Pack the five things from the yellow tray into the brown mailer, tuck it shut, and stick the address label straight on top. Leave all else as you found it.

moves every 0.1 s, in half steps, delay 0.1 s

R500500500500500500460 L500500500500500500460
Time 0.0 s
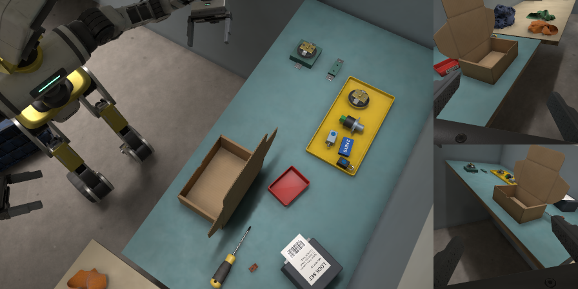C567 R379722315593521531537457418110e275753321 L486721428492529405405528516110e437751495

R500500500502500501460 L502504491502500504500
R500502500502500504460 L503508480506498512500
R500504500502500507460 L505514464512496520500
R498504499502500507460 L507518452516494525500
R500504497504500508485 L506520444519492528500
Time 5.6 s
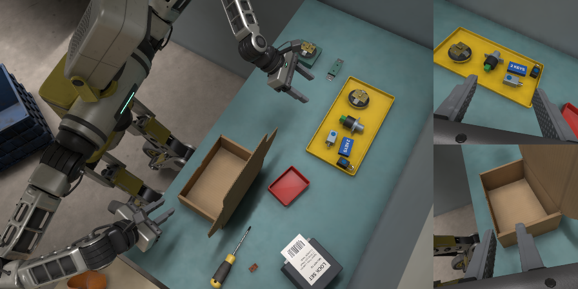C567 R461728304555559560574500432026e365722261 L560725389577559475470500405070e490671465

hold
hold
L510518490500502503514
L522536482502504504500
L533556470504508508500e540532471
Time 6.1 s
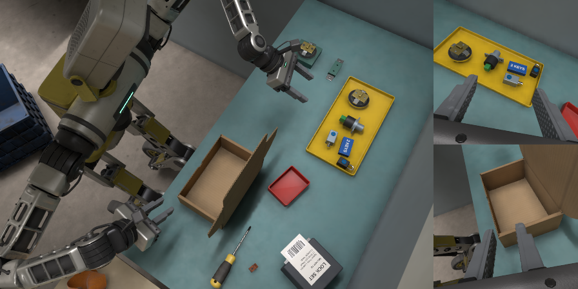C567 R461728305555559559574500432026e365723261 L561727388577559475469500405079e490671464

L540568465503508510500e548540464
L545576462503508510500
L546576457504510508500
L545574459505510509500
L540570465503510510500
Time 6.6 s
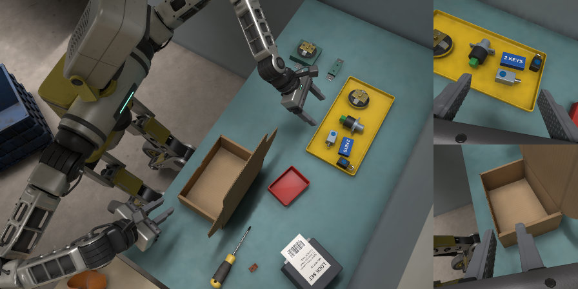C567 R461728304555559559574500432026e365723261 L572745379570566472462500407084e502679452

L531556473502508507500
L522542484502504504500
L512522491500502503500
hold
hold
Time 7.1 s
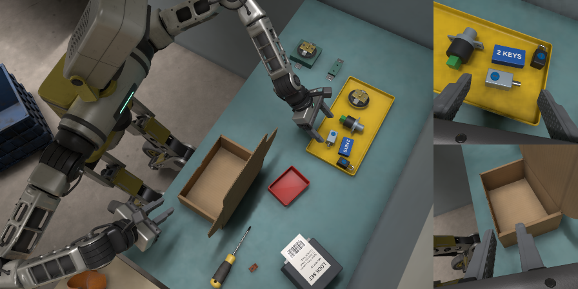C567 R461728304555559559574500432026e365723261 L579758372564571470457500410084e507686442

hold
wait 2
L500498503
L504494508501500498500
L510486520502498497500
L514474534504494495500
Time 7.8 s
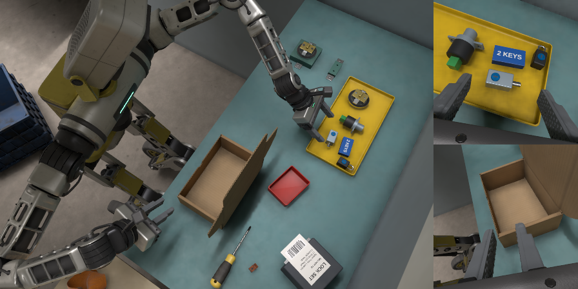C567 R461728304555559559574500432026e365723261 L579758373564571470457500410084e507686442

L519464548503492492500
L522456560505492491500
L524450574507490491500
L522442586507486491500
L521436597506484489500
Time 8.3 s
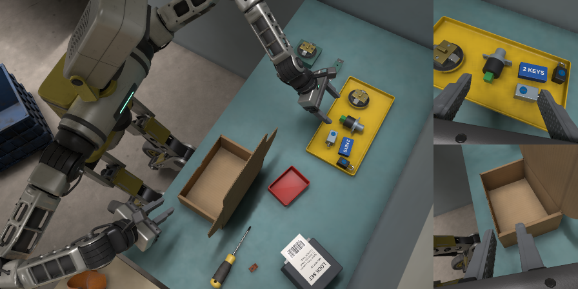C567 R461728304555559559574500432026e365723261 L584748387571567477463507407084e503682450

L516434606507484488500e461476556
L509436613506484489500
L502438615505482491500
L495446618503480492500
L486454616502482494500e448502566
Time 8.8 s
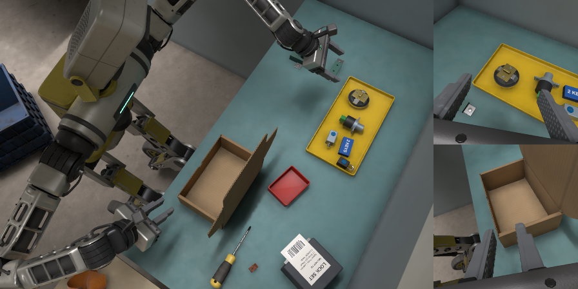C567 R461728304555559560574500432026e365723261 L588730416579560492479515403084e493677467

L478462610500484497500
L471474599498484499500
L468486587497486500500
L466496573494490501500
L465506554493494502500
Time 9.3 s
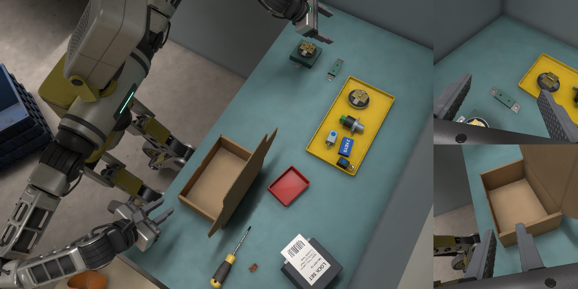C567 R461728304555559560574500432026e365723261 L581722444581558503494514401084e479682485

L466514534492498504500
L468516515492502504500
L470518499492504504500
L472518484492508504500e492562519
L475516468492512504500e504566511
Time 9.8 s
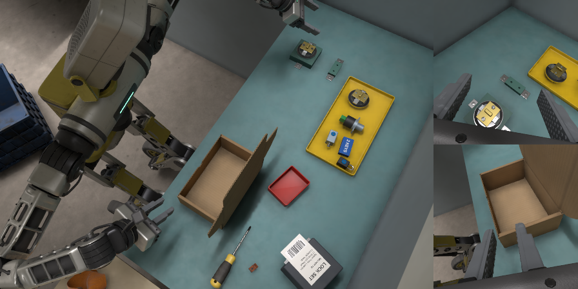C567 R461728304555559560574500432026e365723261 L572725451580560499494506400084e472697496

L479512456490514503500e508562506
L481506450493516499500e516554499
L481502442496518499500e518552493
L481498440496518499500e523548490
L484492442497518498500e521540489
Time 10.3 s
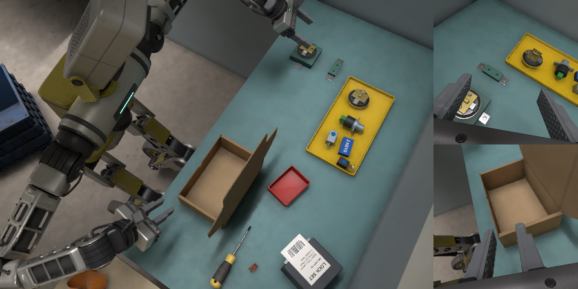C567 R461728304555559559574500432026e365723261 L566727439578561484480500402084e474713497

L485490445500518497500e524530486
L485488448500516497500e521522486
L486488453500514497500e522518484
L489490461500512497500e517512488
L491492470500510497500e514512488
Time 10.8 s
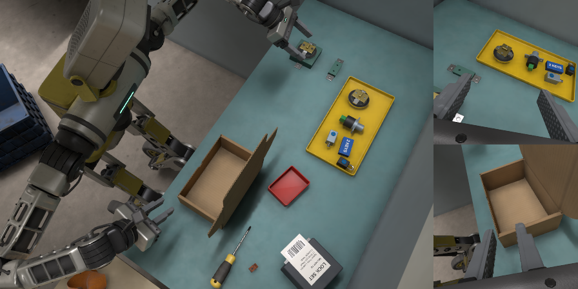C567 R461728304555559559574500432026e365723261 L562724425576559472465499406084e480721493

L493492479500506497500e508508493
L496496489e506506495
Le500500500
hold
L500500500
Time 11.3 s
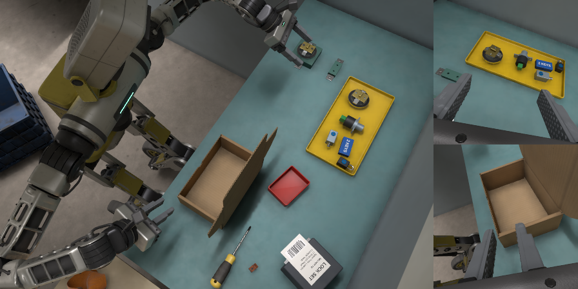C567 R461728304555559559574500432026e365723261 L561723420575557468461500408084e483723491

hold
L502502497
L506512482502502501500
L513524464502502504500
L520538445502502504500
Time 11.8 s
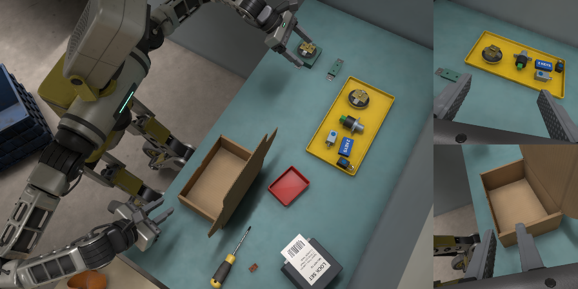C567 R461728305555559559574500432026e365722262 L561724419575558468460500408084e484725490

L526548431502500507500
L529554424502500507500
L529554421502502507500
L527552422504502505500
L527550420505502506500
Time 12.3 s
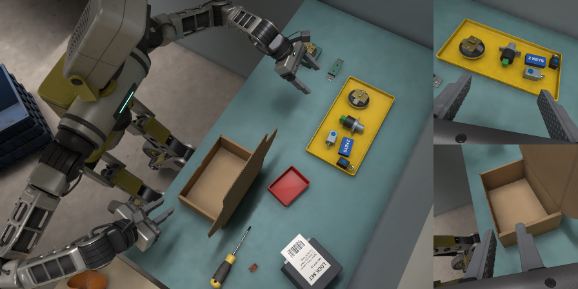C567 R461728304555559559574500432026e365722262 L568737400571563468459500409084e497737472

L525550418504500508500
L526550421502500507500
L526550427502502507500
L527552435502502507500
L524546453
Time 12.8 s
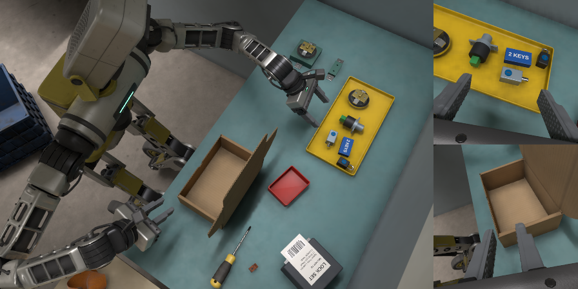C567 R461728304555559559574500432026e365722262 L575750379566569470458500409084e505743452

L518536473500500503500
L510520490
hold
hold
L500500500
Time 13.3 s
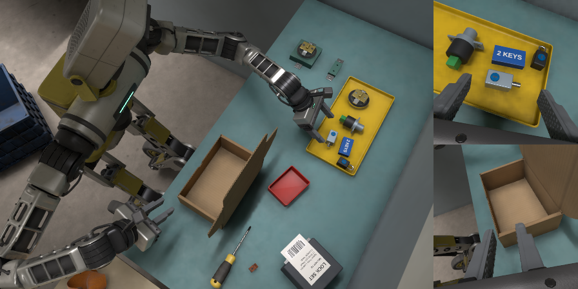C567 R461728304555559559574500432026e365722262 L579758372564571470458500409084e506744445

L503504500
L512518494
L524534488
L529548485
L529552485
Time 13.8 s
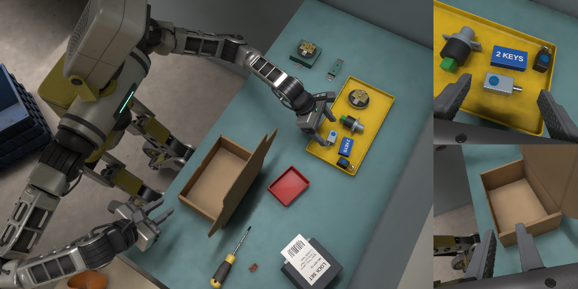C567 R461728304555559559574500432026e365722262 L583763371564571470458500409084e506745443

L521548489
L515536494
L507520498
hold
L500500500
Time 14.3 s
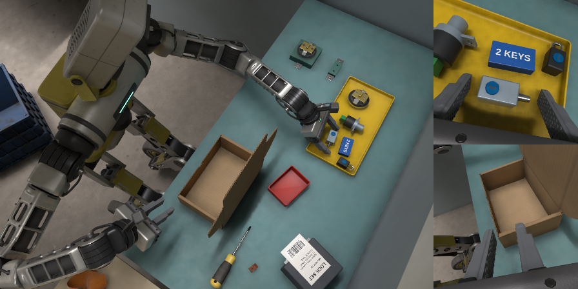C567 R461728304555559559574500432026e365722262 L587773368564571470458500409084e505748438

hold
L500500500500500500460
L500500500500500500460
L500500500500500500460
L500500500500500500490
L500496500500500500490
L496476502500500500490
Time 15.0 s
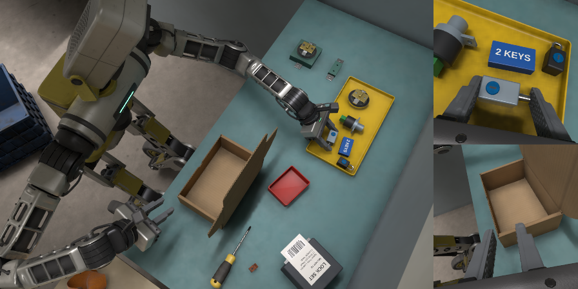C567 R461728304555559559574500432026e365722262 L587773368564571470458500409060e505748438

L486452505500502500500
L459440507500506500500
L433442508503510500500
L418454507504520501500
L415466502503532502500
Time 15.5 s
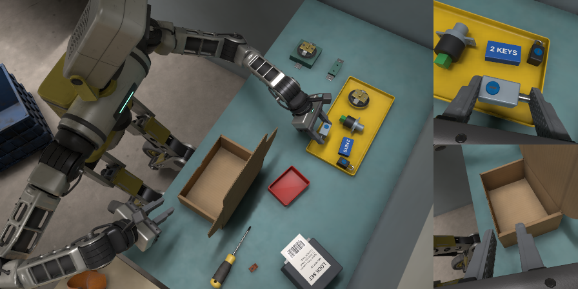C567 R461728304555559560574500432026e365722262 L577760370563571467453501412060e506746444

L414478497503538502500
L412482493504538501500
L409484490504538501500
L407486489504538501500
L409484487503538502500
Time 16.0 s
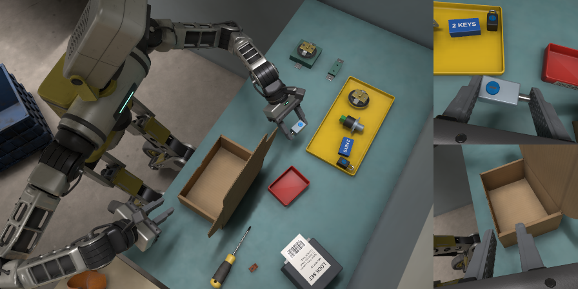C567 R461728304555559560574500432026e365722262 L553755369548573451426503432060e503744456

L410484486505538504500
L411484481506538502500
L412480477504538501500
L414478471503538502500
L417478463503538502500
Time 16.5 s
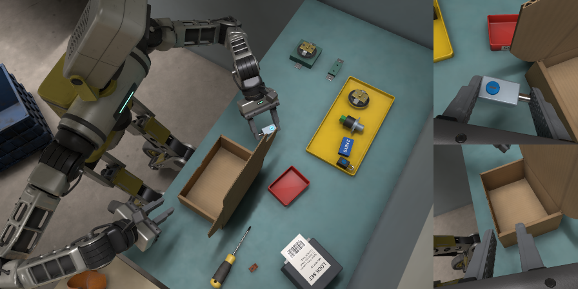C567 R461728304555559559574500432026e365722262 L529750364528576441408504462060e502743459

L420482456504536501500
L425482450504536501500
L429486445503538502500
L433490440503538502500
L438492434504536501500
